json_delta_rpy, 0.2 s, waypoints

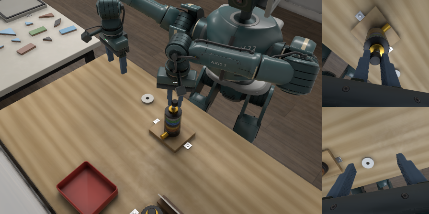R 370 -314 1014, 0 1 -100, -35 -94 -1, 75. L 401 -63 992, -1 -1 -100, 39 -92 1, 20. Base. Camera 943 215 1639, -57 -35 -74, -53 85 1

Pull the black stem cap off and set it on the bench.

{"right": {"position": {"x": 1.1, "y": -0.2, "z": 0.0}, "rotation": {"roll": 0.0, "pitch": 0.0, "yaw": -15.7}}, "left": {"position": {"x": -3.5, "y": 27.5, "z": 11.7}, "rotation": {"roll": 0.2, "pitch": 0.1, "yaw": -0.1}, "grip": 0.00}, "base": {"forward": -0.5, "left": 0.0, "turn_left": 0.0}}
